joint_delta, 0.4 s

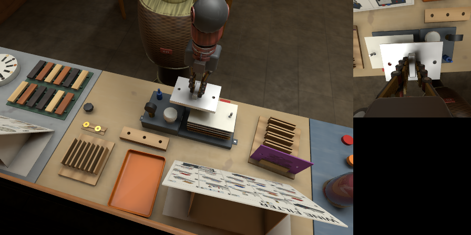R joints -22 22 10 108 0 40 25, 529 200 208, -1 0 -100, -5 -100 1, 17. Torso joints 279. Base. Camera 983 227 785, -49 -10 -87, -23 97 2

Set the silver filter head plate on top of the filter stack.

R440548489430503528552483 B500500500
